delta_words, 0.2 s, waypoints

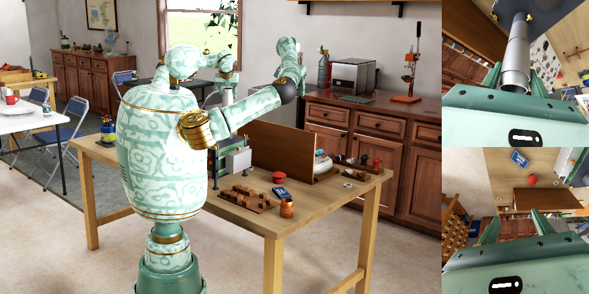R 300 368 1867, 21 91 37, -87 0 50, 66. L 35 455 2223, 7 90 42, -98 0 18, 55. Base. Camera 872, 0 31 95, 100 0 0

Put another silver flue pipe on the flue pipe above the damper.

R right 0 L down 10 tipaway 0 close 10 B500500500
